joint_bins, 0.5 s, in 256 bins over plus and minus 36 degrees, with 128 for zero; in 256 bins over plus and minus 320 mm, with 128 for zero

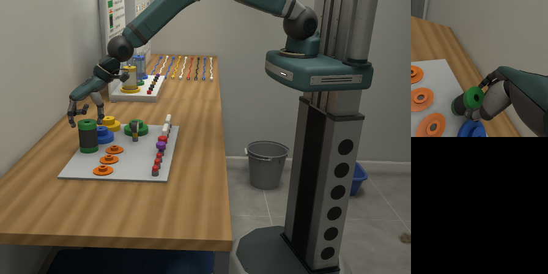R joints -7 60 70 13 0, 775 98 98, 0 0 -100, 99 11 0, 39, tips 16 10 124, 15 84 126, 6 44 74. Torso joints 727. Base. Camera 757 1298 518, -26 -89 -37, -96 27 3

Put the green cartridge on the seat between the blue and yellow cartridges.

128 129 128 127 126 80 128 130 128 128 125 128 128 128 128 128 128 128 128
